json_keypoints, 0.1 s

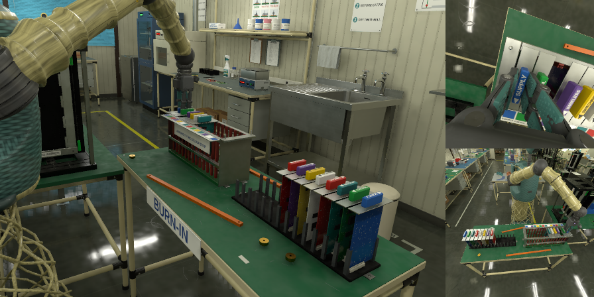R 855 168 206, 0 0 -100, -17 -98 0, 17. Base. Camera -85 -1080 538, 65 69 -32, 73 -68 4
{"arm": {"points": [855.2, 168.4, 325.9, 858.7, 186.9, 205.9, 852.1, 150.0, 205.9]}, "base": [0.0, 0.0, 0.000]}

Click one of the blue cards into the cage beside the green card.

{"arm": {"points": [853.6, 164.5, 359.6, 857.5, 182.9, 239.6, 850.9, 146.0, 239.6]}}
